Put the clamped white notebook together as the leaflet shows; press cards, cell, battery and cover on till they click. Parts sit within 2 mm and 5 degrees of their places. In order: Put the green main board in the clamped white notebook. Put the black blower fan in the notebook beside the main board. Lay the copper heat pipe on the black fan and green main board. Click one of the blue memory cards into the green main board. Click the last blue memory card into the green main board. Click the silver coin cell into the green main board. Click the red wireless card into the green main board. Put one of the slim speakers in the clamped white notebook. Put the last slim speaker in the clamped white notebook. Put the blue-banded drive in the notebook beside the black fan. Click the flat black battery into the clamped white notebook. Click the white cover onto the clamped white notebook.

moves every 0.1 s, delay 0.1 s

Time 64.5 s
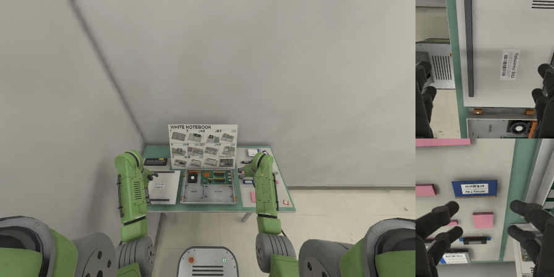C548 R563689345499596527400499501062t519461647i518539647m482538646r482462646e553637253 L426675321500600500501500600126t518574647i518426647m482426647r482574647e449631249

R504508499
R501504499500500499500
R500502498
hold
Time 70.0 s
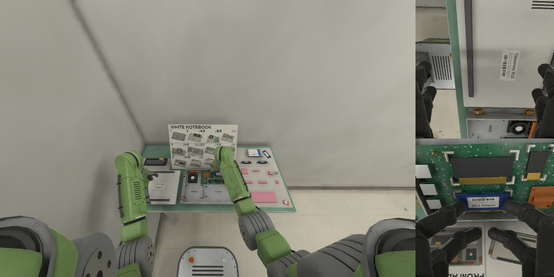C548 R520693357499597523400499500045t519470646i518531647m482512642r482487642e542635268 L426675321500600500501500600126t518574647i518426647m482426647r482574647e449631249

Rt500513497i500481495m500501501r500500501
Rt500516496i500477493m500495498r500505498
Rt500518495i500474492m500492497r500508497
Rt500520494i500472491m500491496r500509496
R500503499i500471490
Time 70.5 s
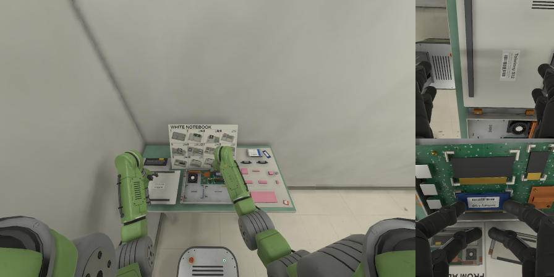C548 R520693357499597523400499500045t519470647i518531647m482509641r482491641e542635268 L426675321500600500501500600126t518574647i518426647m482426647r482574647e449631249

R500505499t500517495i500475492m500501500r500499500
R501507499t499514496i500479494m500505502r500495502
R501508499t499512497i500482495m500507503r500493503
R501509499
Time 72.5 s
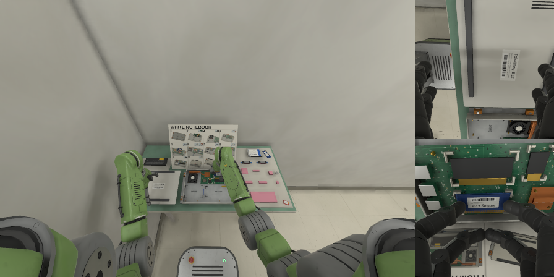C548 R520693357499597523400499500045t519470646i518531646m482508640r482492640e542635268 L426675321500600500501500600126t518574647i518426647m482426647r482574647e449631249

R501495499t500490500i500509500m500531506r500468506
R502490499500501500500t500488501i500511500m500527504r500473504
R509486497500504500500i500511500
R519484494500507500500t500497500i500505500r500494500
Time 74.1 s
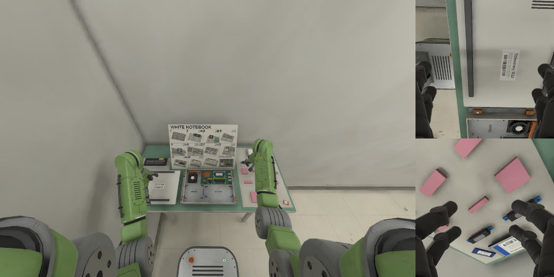C548 R581687361517597517429500571066t519459646i518541646m482541647r482459647e557633274 L426675320500600500501500600126t518574647i518426647m482426647r482574647e449631249

R548499515501518499500
R547499515501518499500
R543498514500517499500
R538499512500514499500
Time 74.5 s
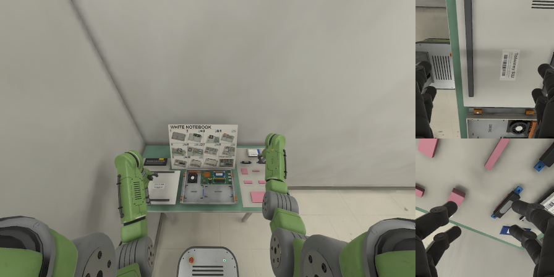C548 R602687367521597512451500587066t519459646i518541646m482541647r482459647e566626286 L426675320500600500501500600126t518574647i518426647m482426647r482574647e449631249

R530503509501511499500
R522507506501508499500
R511508503501504499500
R503507500
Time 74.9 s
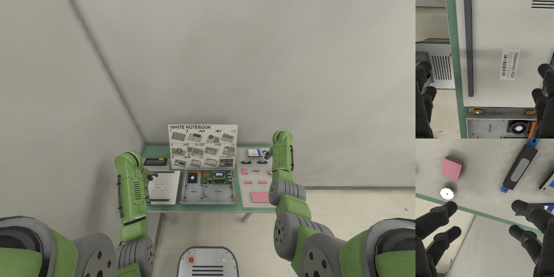C548 R612690370523597510462500592066t519459646i518541646m482541647r482459647e570622292 L426675320500600500501500600126t518574647i518426647m482426647r482574647e448631248

R500504499
R499501499
R499500499
R499500499500501500500
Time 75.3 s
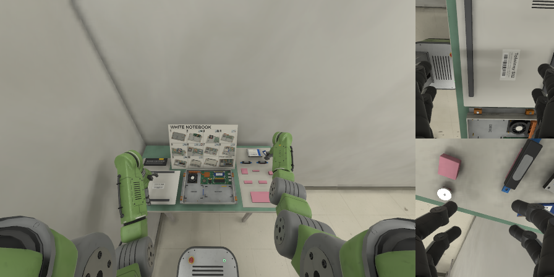C548 R612691371524597510462500592066t519459646i518541646m482541647r482459647e571622292 L426675320500600500501500600126t518574647i518426647m482426647r482574647e449631249

hold
R500499499500500500500
B501500500
B507500500
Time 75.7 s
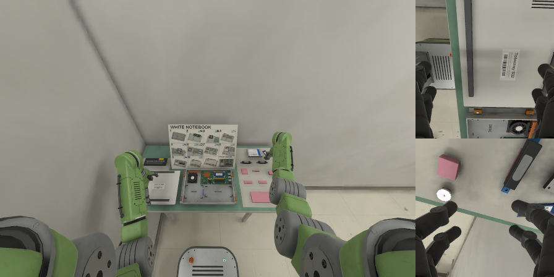C548 R612692371524597510462500593066t519459646i518541646m482541647r482459647e571622292 L426675320500600500501500600126t518574647i518426647m482426647r482574647e449631249

B518500500
B530500500
B539500500
B542500500
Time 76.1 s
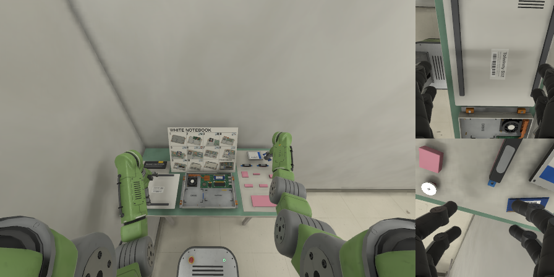C547 R612691372524597510462499593066t519459646i518541646m482541647r482459647e571622295 L426675322500600501501499600126t518574647i518426647m482426647r482574647e449631251

B540500500
B532500500
B521500501
hold
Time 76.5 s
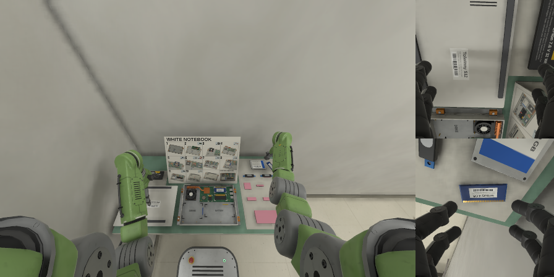C548 R612692369524597509462501593066t519459646i518541646m482541647r482459647e570622288 L426675318500600500501500600126t518574647i518426647m482426647r482574647e449630244

hold
hold
hold
hold
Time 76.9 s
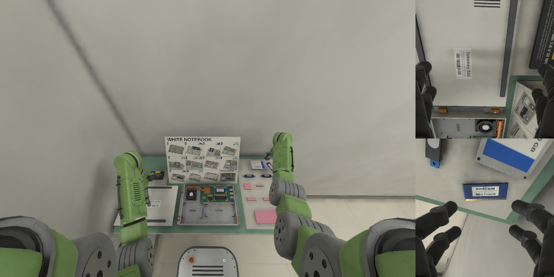C547 R612691371524597510463499593066t519459646i518541646m482541647r482459647e571622294 L426675321500600501501499600126t518574647i518426647m482426647r482574647e449631250

hold
hold
hold
hold
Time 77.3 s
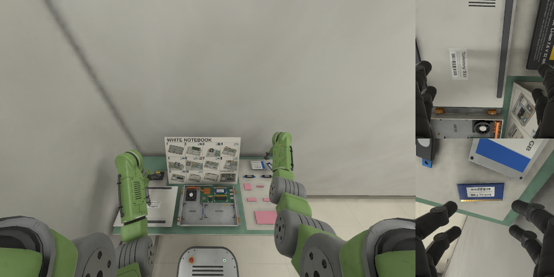C548 R612692370524597510462500593066t519459646i518541646m482541647r482459647e571622291 L426675320500600500501500600126t518574647i518426647m482426647r482574647e449631247

hold
R500503496i500499500m500499500r500501500
R500509496t500508499i500488499m500489499r500511499
R499512497t500502500i500498500m500498500r500502500
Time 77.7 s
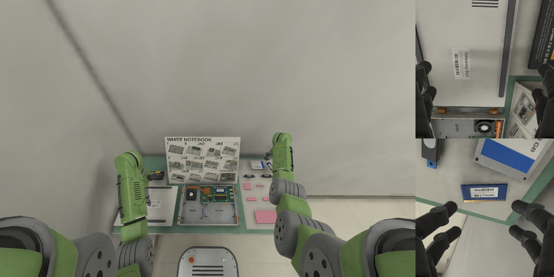C547 R612693370524597510462500593062t519461646i518539646m482538647r482462646e571623292 L426675321500600500501500600126t518574647i518426647m482426647r482574647e449631249

R499511497t500510499i500486498m500486498r500514498
R500509497t500498500i500504500m500504500r500496500
R500506497
Rt500495501i500508501r500492501
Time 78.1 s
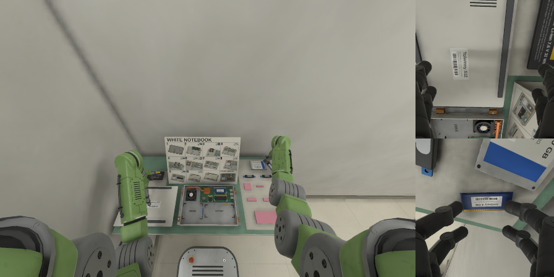C548 R612698369524597510462500593055t519463646i518535646m482535646r482465646e571623291 L426675320500600500501500600126t518574647i518426647m482426647r482574647e449631248

hold
hold
hold
hold
hold
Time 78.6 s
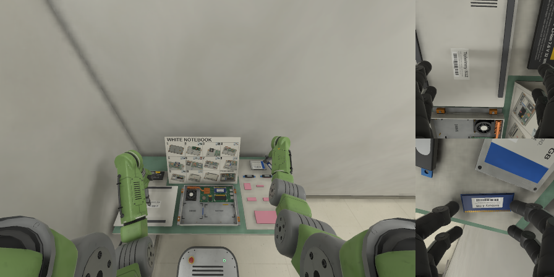C548 R612698369524597510462500593062t519461647i518539646m482539646r482461647e571623291 L426675320500600500501500600126t518574647i518426647m482426647r482574647e449631248

R499499499
hold
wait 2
R499498499t500506500i500494500m500494500r500506500
Rt500511500i500489500m500489500r500511500
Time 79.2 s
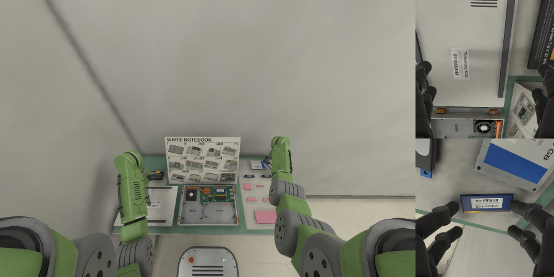C548 R612698369524597510462500593060t519463647i518538646m482538646r482462647e571623291 L426675320500600500501500600126t518574647i518426647m482426647r482574647e449631248

Rt500511500i500488500m500488500r500512500
Rt500504499i500494499m500494499r500506499
Rt500513496i500481495m500482495r500518495
R500499499t500524492i500467488m500470489r500531488
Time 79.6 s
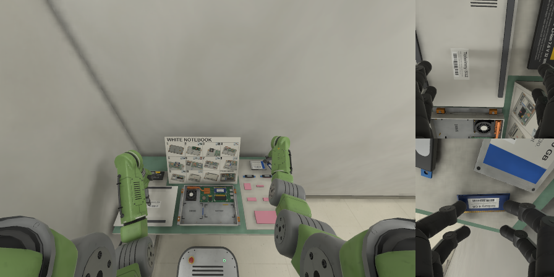C548 R612698369524597510462500593045t519470647i518531646m482525645r482475645e570623291 L426675320500600500501500600126t518574647i518426647m482426647r482574647e449631248

Rt500530488i500459482m500465484r500535483
Rm500477489r500523489
Rt500527490i500463485m500492497r500508497
R499498499t500523493i500468489m500497500r500503500
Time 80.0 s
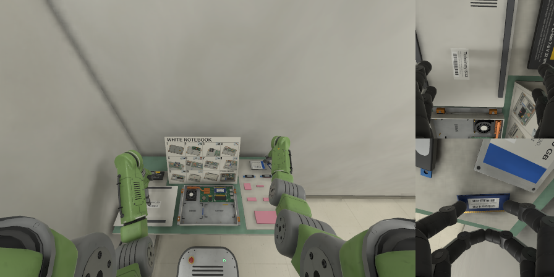C548 R612698369524597510462500593045t519470646i518531647m482506639r482495639e571623291 L426675320500600500501500600126t518574647i518426647m482426647r482574647e449631248

R499493499t500519494i500472491m500501501r500499501
R500486499t500516496i500477493m500504502r500495502
R499479498t500512497i500481495m500508503r500492503
R496475495500499500500t500510497i500484496m500509503r500491503
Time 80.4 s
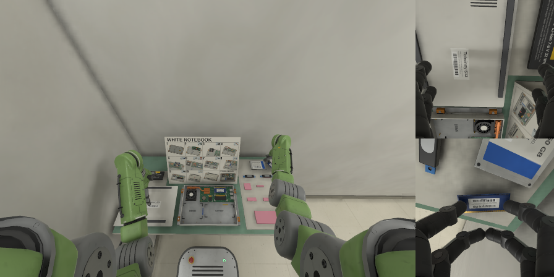C548 R612692369524597510462500593045t519471646i518531647m482510642r482490641e570623290 L426675320500600500501500600126t518574647i518426647m482426647r482574647e448631248

R485479486500494500500i500485496r500493502
R472486476500489500500t500513497i500481495m500500499r500499500
R463494469500486500500t500519495i500472491m500490496r500510496
R459498466500484500500t500524492i500465487m500482492r500518492
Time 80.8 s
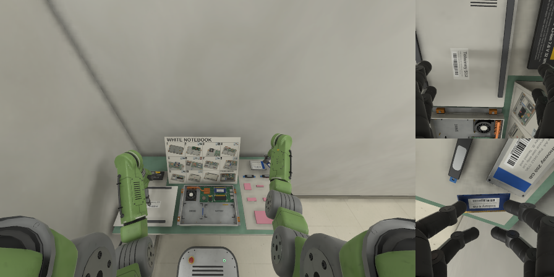C548 R601686361522597514450499586045t519471646i518531647m482513642r482487642e564630278 L426675320500600500501500600126t518574647i518426647m482426647r482574647e448631248

R457500464499483500500t500525491i500464486
R457500465499483500500t500522493i500468489m500496499r500504499
R458501466499482500500t500517495i500475492m500503502r500497502
R458501466499482500500t500513496i500480494m500507503r500493503
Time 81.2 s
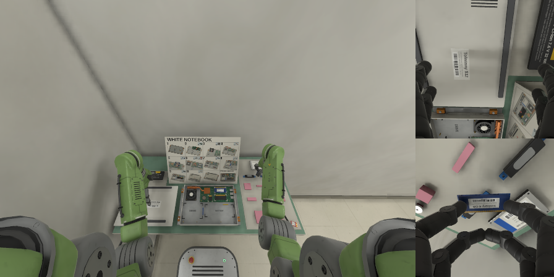C548 R583686347519596519429500571045t519471647i518531647m482507640r482493640e556637260 L426675321500600500501500600126t518574647i518426647m482426647r482574647e449631249

R456501467499483500500t500510497i500484496m500510503r500490503
R455501469500483500500t500508498i500487497m500511503r500489503
R454501471500482501500t500509498i500485497m500506502r500494502
R452501474499482501500t500515496i500478493m500495498r500505498
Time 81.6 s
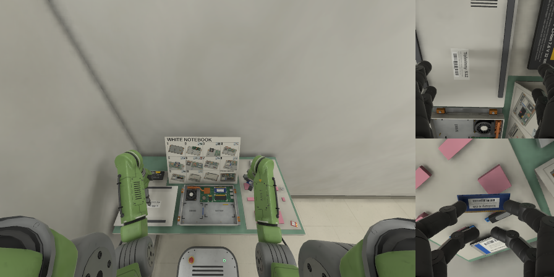C548 R564686334514596523414500550045t519471646i518531647m482517644r482482644e551639243 L426675321500600500501500600126t518574647i518426647m482426647r482574647e449631249

R451501477499482501500t500523492i500467487m500482492r500518492
R450500480500482501500t500528489i500460483m500476488r500524488
R449500483500483501500t500527490i500462484m500485493r500515493
R449501484500483500500t500523492i500467488m500496499r500504499
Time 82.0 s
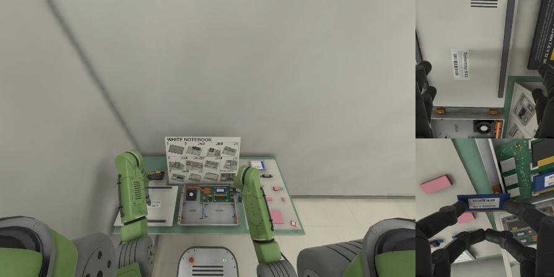C548 R542686325507596525403500526044t519471646i518531647m482505639r482494639e551639235 L426675321500600500501500600126t518574647i518426647m482426647r482574647e449631249

R453501486500484500500t500519494i500472491m500501501r500499501
R458501488499486501500t500516495i500477493m500505502r500496502
R466503490499489501500t500513497i500480495m500507503r500493503
R474505492500491501500t500511497i500483495m500508503r500492503
